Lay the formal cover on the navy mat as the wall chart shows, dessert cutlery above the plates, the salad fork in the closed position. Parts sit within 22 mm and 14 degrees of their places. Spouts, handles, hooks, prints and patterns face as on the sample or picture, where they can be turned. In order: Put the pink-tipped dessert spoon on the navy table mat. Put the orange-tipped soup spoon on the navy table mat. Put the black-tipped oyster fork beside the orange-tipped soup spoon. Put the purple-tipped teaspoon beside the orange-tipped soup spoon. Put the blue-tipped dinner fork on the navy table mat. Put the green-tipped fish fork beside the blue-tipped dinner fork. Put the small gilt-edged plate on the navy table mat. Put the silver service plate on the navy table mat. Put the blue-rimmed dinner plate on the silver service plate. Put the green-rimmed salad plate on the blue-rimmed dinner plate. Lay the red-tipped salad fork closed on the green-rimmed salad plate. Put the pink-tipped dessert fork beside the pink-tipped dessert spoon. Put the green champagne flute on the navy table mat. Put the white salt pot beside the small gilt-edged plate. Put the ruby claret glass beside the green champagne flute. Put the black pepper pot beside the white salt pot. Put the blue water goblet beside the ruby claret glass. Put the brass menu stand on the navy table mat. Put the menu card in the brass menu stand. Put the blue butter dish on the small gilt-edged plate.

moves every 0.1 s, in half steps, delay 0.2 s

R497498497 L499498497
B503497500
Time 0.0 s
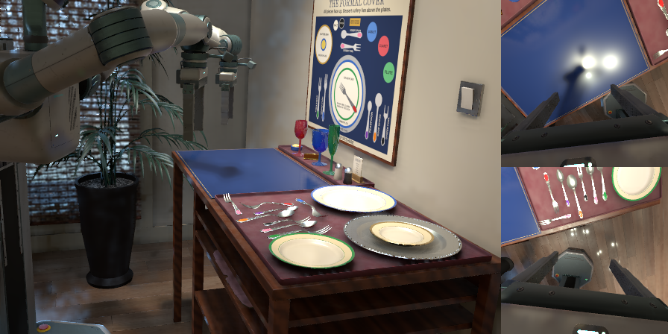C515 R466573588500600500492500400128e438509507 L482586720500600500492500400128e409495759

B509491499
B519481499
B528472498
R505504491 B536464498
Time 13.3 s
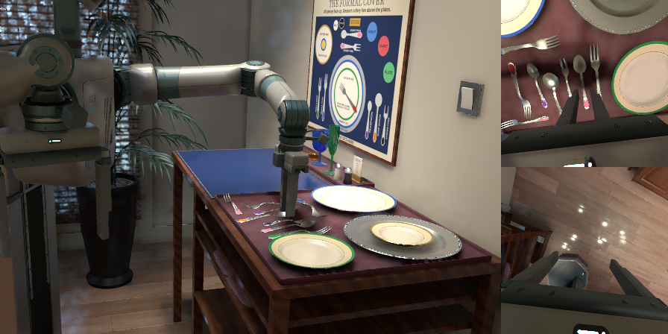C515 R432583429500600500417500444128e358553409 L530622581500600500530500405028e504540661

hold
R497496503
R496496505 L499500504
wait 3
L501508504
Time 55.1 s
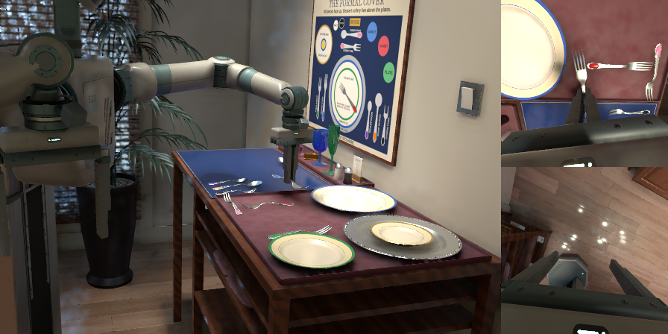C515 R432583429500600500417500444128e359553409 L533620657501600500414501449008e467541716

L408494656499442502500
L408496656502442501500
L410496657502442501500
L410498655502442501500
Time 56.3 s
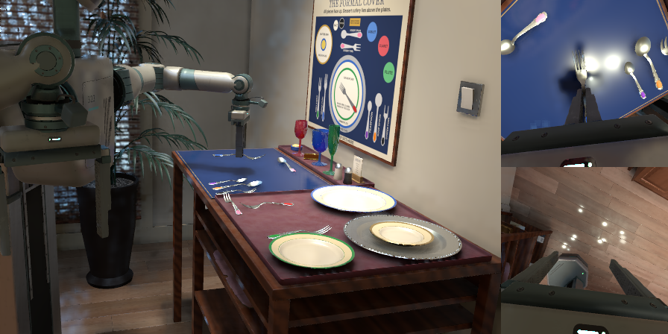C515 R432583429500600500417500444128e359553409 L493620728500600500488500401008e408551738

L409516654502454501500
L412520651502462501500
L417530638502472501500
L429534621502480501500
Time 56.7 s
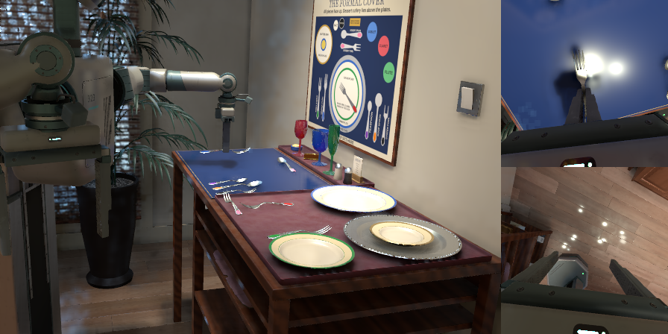C515 R432583429500600500417500444128e359553409 L477622756500600499520499402008e393554738

L446542590e488508499
L466544559
L480542532
L492532514
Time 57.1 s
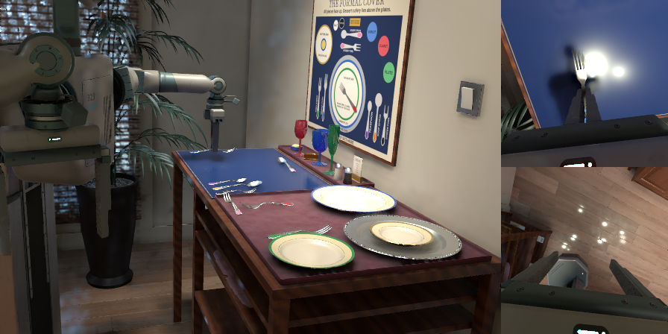C515 R432583430500600500417500444128e359553409 L466628774500600499531499405008e390555737

L494520505
hold
hold
hold
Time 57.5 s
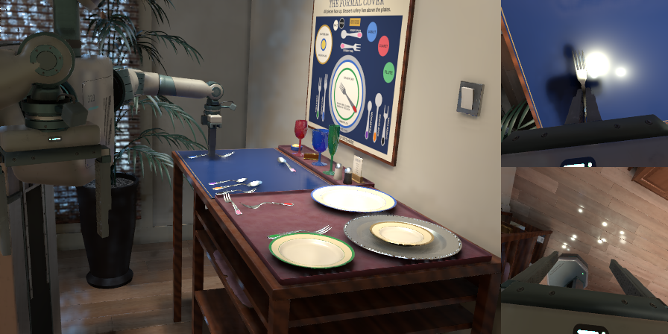C515 R432583429500600500417500444128e359553409 L464633777500600500531500405008e390556737

L499500498500500500520
hold
hold
L500498500
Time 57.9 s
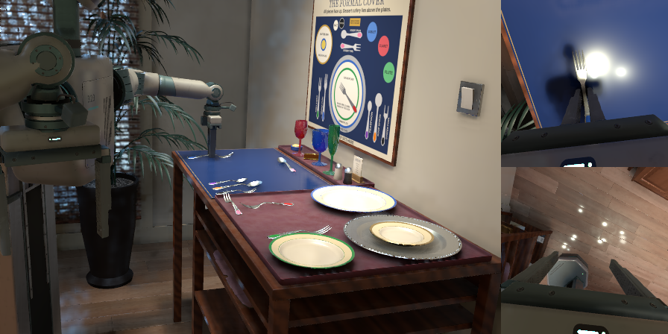C515 R432583429500600500417500444128e359553409 L464634777500600500531500405028e390556737

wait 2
L498494499
L498484499
L499470496
L507456477
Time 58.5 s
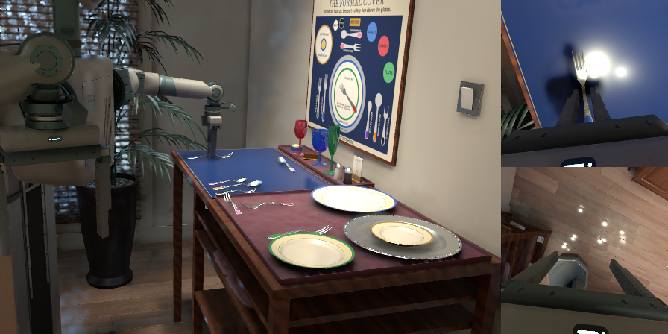C515 R432583429500600500417500444128e359553409 L465633777500600500531500405028e390556737

L516446453
L529446415e492500500
Re500498500 L540452378e496502499
L547460353e508504500
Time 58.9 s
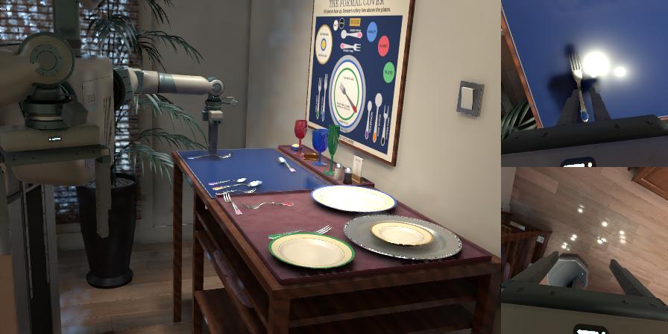C515 R432583430500600500417500444128e359553409 L467626771500600500531500405028e389555737

L554468339
L555476335
L556480331
L557484329e559490505
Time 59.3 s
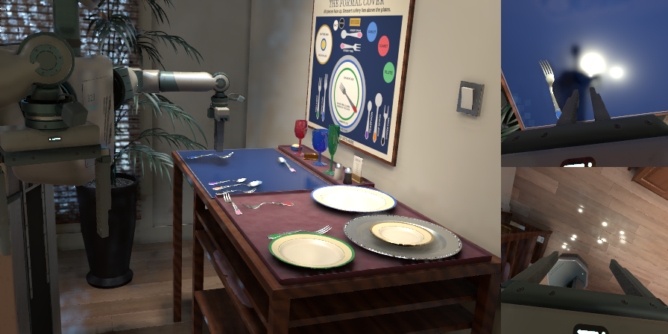C515 R432583429500600500417500444128e359553409 L475621747500600501531501405028e391555738

L559486330
L557490329
L557490329
L557492329
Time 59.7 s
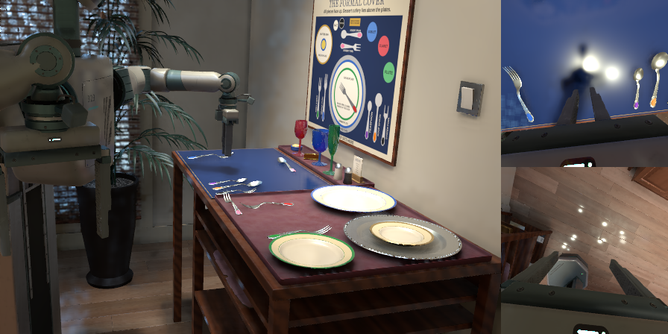C515 R432583429500600500417500444128e359553409 L485618721500600501531501405028e402552738

L557492329
L557494329
L557494329
L557494329e650468457
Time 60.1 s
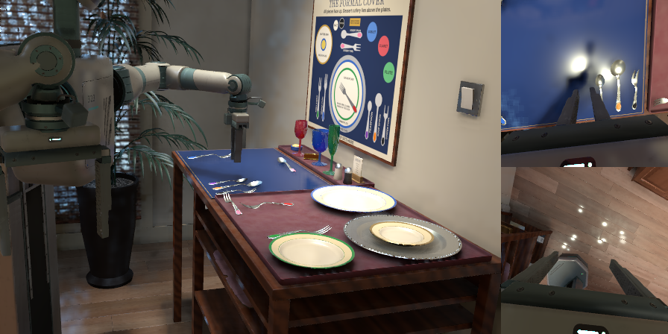C515 R432583429500600500417500444128e359553409 L494617694500600501531501405028e421548737

L557496329e656468446
L556496331e658462432
L556496333e657468419
L556496333
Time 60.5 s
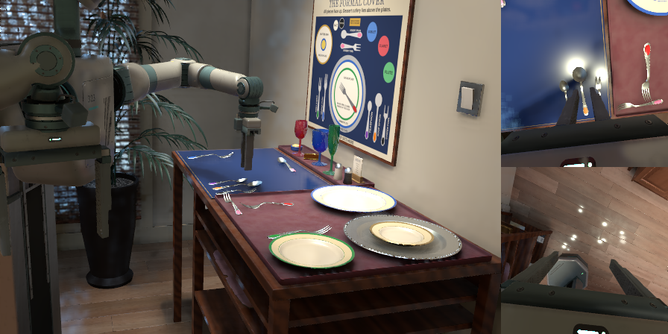C515 R432583429500600500417500444128e359553409 L503617667500600501531501405028e446543729

L556496331
L556498331
L556500331e637486374
L556500331e627488367
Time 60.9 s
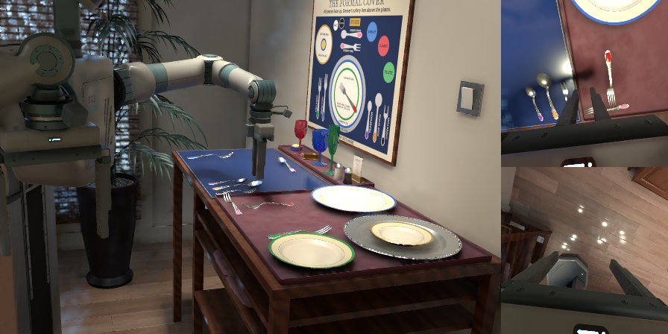C515 R432583429500600500417500444128e359554409 L513617640499600501531501405028e470539713

L556500331e617488359
L556502333e606496352
L558502333e595498349
L558506333e583502345
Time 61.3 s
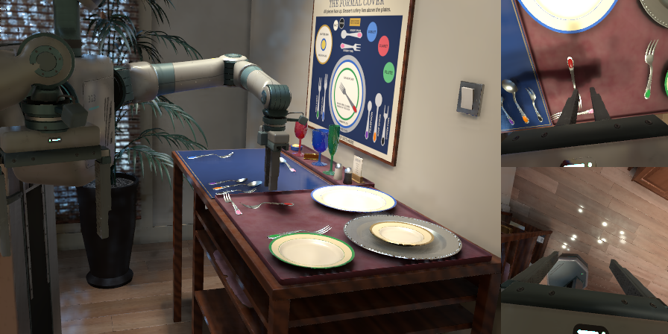C515 R432583429500600500417500444128e359553409 L522617614499600501531501405028e490537691

L555508335
L552512344
L548516360
L536520394
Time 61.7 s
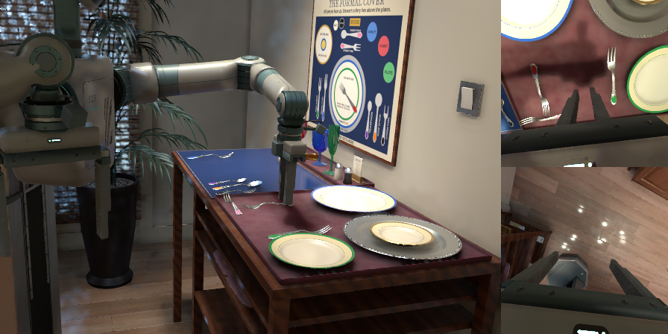C515 R432583429500600500417500444128e359553409 L530618590499600501531501405028e500537672

L525520430
L513516464
hold
hold
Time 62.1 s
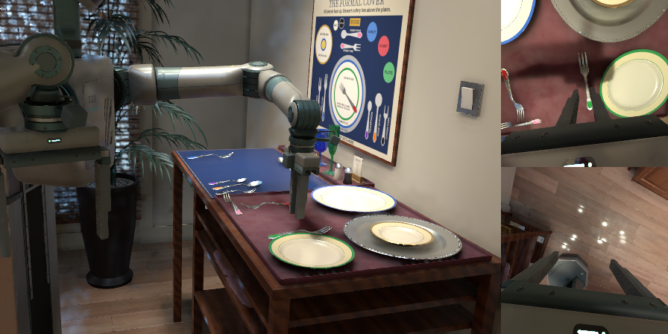C515 R432583429500600500417500444128e359553409 L536622573499600501531501405028e507541652

hold
hold
L499508502
L501520504
L501536504500498500500
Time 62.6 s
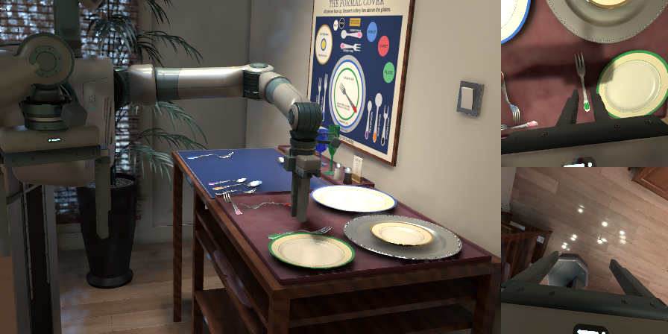C515 R432583429500600500417500444128e359553409 L537622572500600500531500405028e507542651

L501546504e502520494
L499546504e502522494
L499538504
L499528502
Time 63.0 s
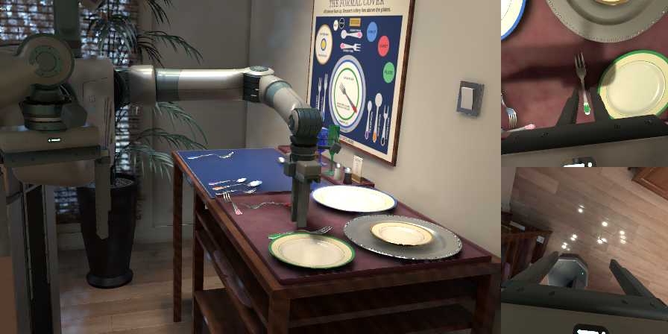C515 R432583429500600500417500444128e359553409 L537628572500600500531500405028e507545650

L498520501
L498512501
hold
hold
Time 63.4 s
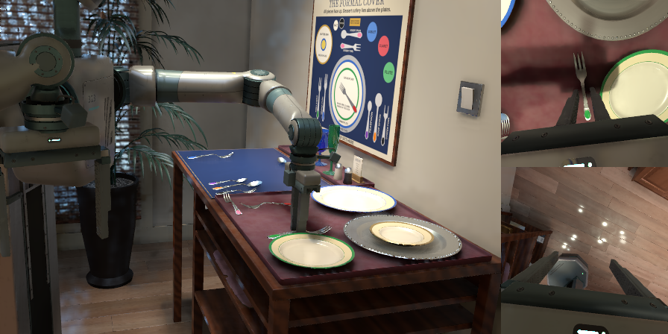C515 R432583429500600500417500444128e359553409 L537633572500600500532500405028e507547650

hold
L499498502500500500472
hold
hold
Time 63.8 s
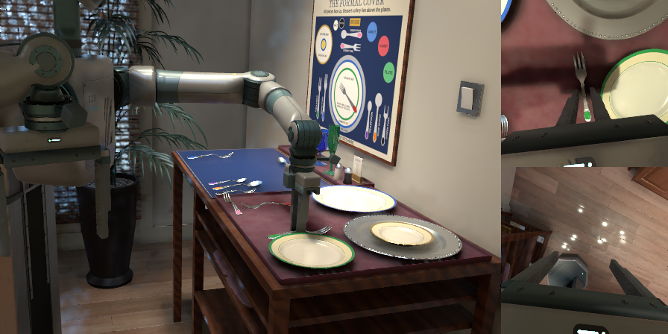C515 R432583429500600500417500444128e359553409 L537633572500600500532500405023e507547650

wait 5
L498496501
L497484503
L496470507
L489454530
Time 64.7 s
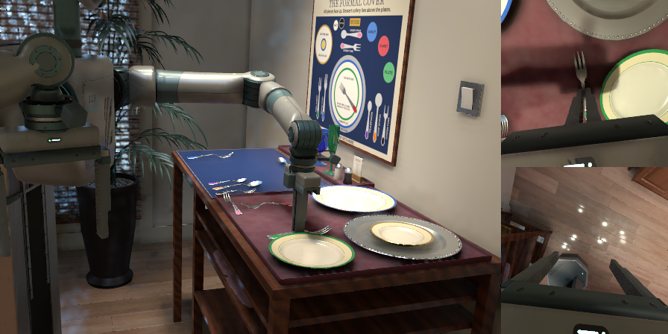C515 R432583429500600500417500444128e359553409 L537633572500600500532500405007e507547650

L476448560
L462448601e472466600
L448454633e456464633
L441462656
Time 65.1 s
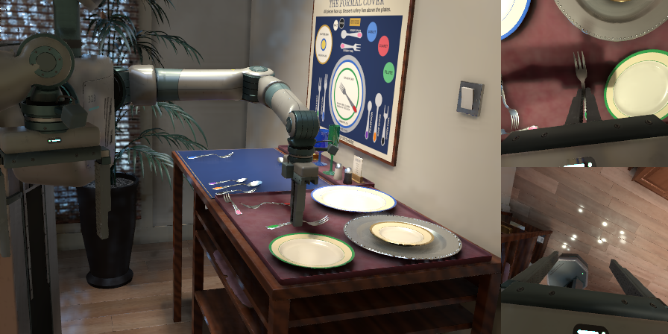C515 R432583429500600500417500444128e359553409 L534626580500600500532500405007e505543659

L437468665
L434474666
L434480668
L433482670e396494647
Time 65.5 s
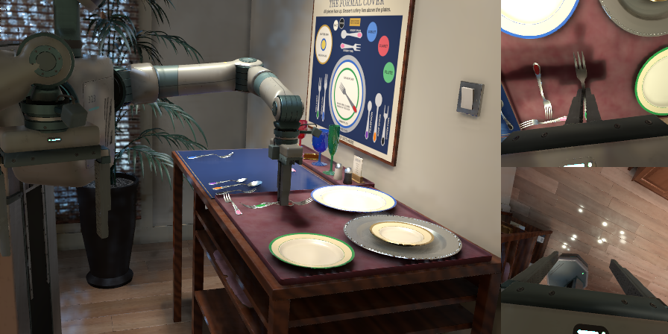C515 R432583429500600500417500444128e359554409 L525620604500600500532499405007e495539683

L433486670e385498641
L433486670e375500634
L433488670e365508627
L435490671e357514616
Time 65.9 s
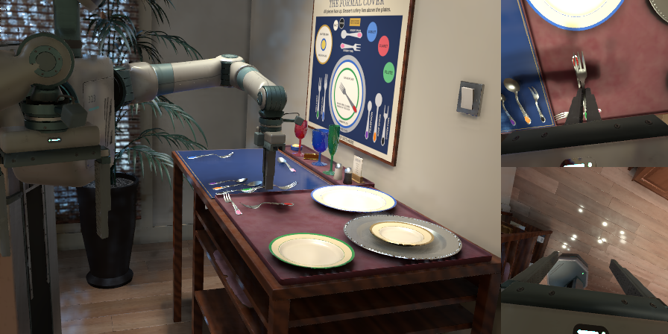C515 R432583429500600500417500444128e359554409 L515618631500600500532500405007e477539706

L435490671e347518609
L436492669
L434492668
L434494668
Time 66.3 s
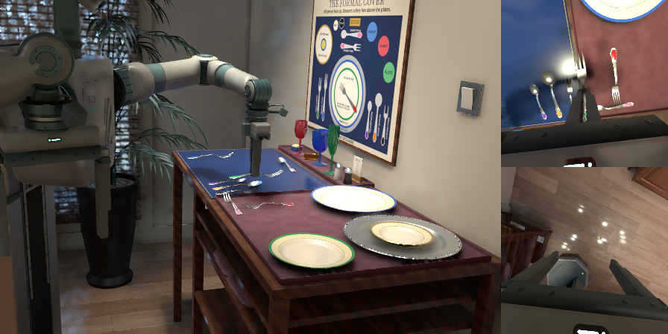C515 R432583429500600500417500444128e359554409 L505616658500600500532500405007e453541725

L434494668
L436494669
L436494669
L436496669
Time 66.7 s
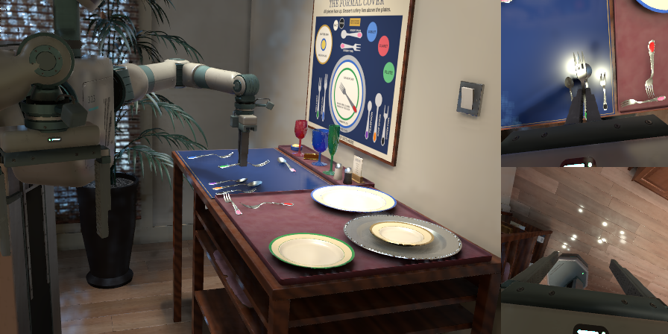C515 R432583429500600500417500444128e359554409 L495615684500600499532499405007e427547735

L433498670
L433498670e377532506
L434498668e389534501
L436500669
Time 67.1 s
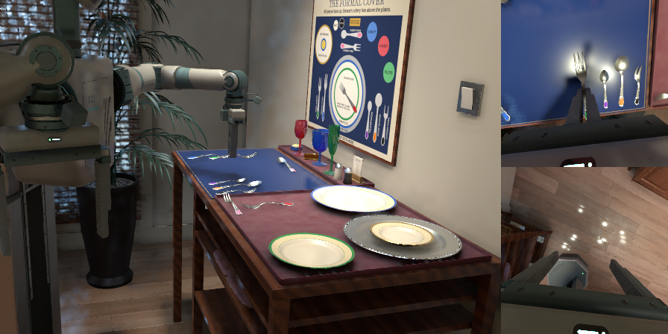C515 R432583429500600500417500444128e359553409 L485615711500600499532499405007e405551738

L436504669
L436506669
L436508669502502499500e442512493
L436512669e458514494
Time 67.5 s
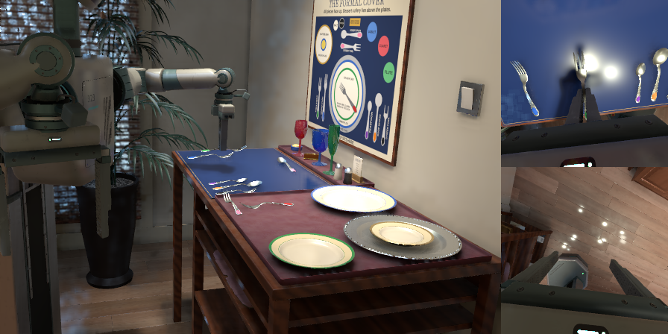C515 R432583429500600500417500444128e359553409 L475616738500600499532499405007e391555738

L436516669
L437524665
L439532663
L446544647e512502501
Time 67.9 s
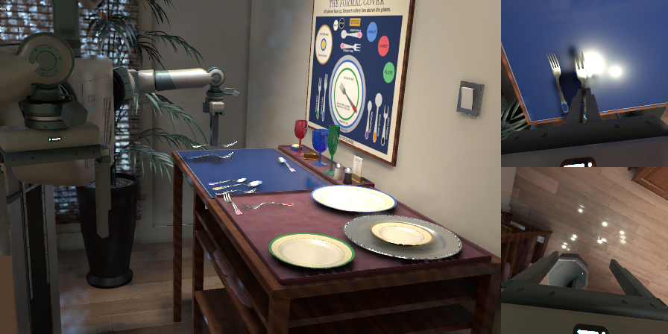C515 R432583429500600500417500444128e359553409 L465618764500600499531499405007e385557737

L454552626
L467558590
L479556556
L492548529
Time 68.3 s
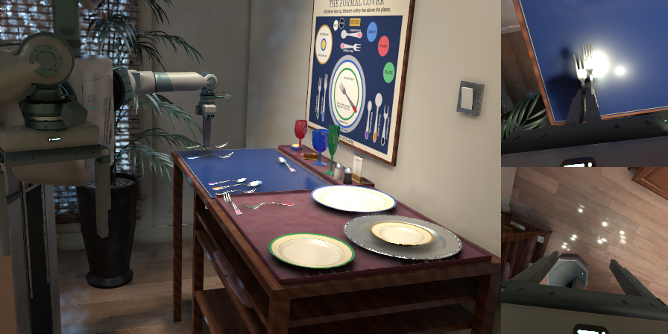C515 R432583430500600500417500444128e359553409 L457626785500600499531499405007e388557737

L499536512
hold
L500510500
hold
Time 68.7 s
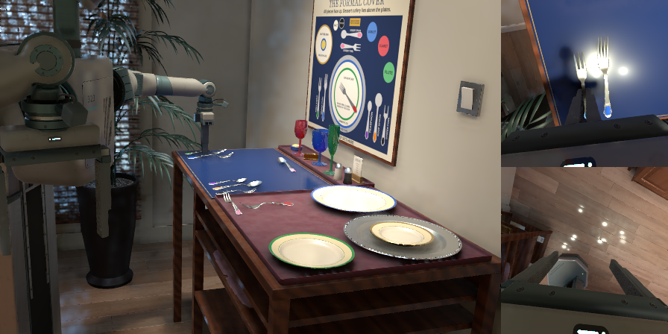C515 R432583430500600500417500444128e359553409 L456633789500600500531500405007e389557737

hold
hold
L499500498500500500521
hold
hold
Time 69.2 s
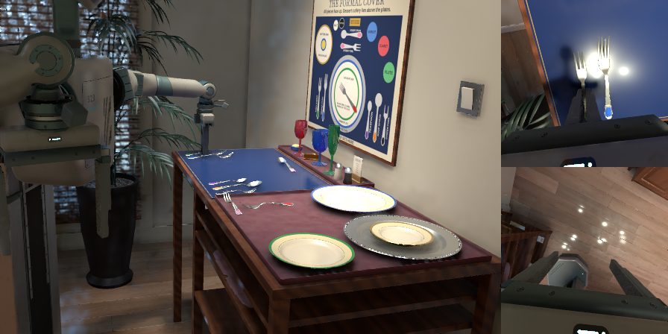C515 R432583429500600500417500444128e359553409 L456634789500600500531500405007e389557737

hold
L498496499
hold
L500490500
L500478500
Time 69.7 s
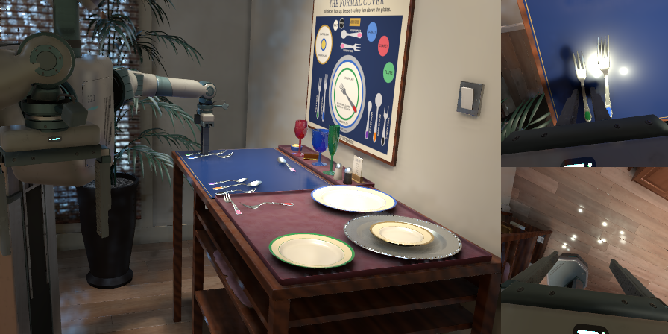C515 R432583429500600500417500444128e359553409 L456634788500600500531500405028e389557737

L505462489
L516450467
L530446434502502501500
L549448398504506501500e490500499
